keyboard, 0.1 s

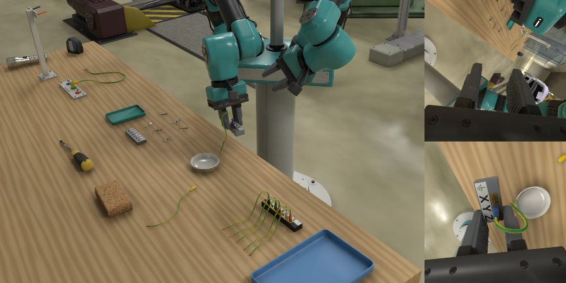R 10 635 1118, 11 98 -18, -93 4 -36, 24. L 126 551 1189, -74 55 39, -53 -83 16, 36. Camera 1574, -3 53 85, 100 6 0

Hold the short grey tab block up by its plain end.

R> a6 r8 w5 q4 x23 L> a7 f1 s9 i1 j4
